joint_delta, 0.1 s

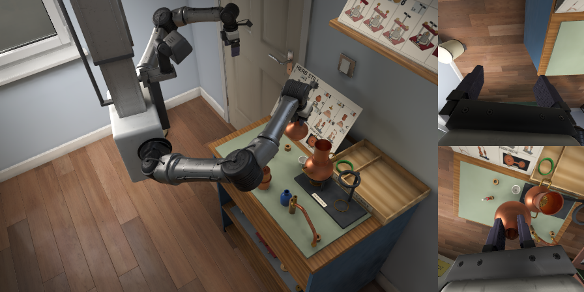R joints 123 45 -103 87 -68 84 2, 581 -256 1202, 24 21 -95, 64 -77 -1, 25. L joints 133 49 -116 91 117 -98 38, 516 325 1190, 0 0 -100, 0 -100 0, 94. Torso joints 278. Base. Camera 78 -1116 2115, 15 67 -73, 95 -30 -8

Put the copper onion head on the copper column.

R494463496372492536460475 B500500500
